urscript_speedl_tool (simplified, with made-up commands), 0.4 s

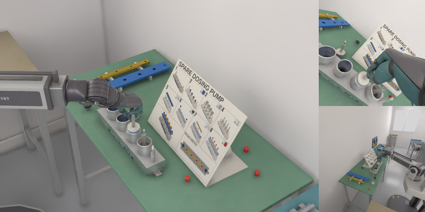R -114 1057 1268, 9 99 10, 78 -13 61, 2, tips 14 39 123, 21 50 120, 4 61 125, -9 31 78, -18 33 71. Base. Camera 1220, -1 63 78, 100 1 0

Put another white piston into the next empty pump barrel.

speedl(in_tool([0.000, 0.006, -0.054, 0.08, -0.01, 0.00]), a=5)
rq_move(238)
set_thumb([0.002, -0.011, 0.000])
set_index([0.000, 0.012, 0.004])
set_middle([0.001, 0.009, 0.000])
set_ring([0.000, 0.000, 0.000])
set_little([0.000, 0.000, 0.000])
set_base([0.000, 0.000, 0.000])
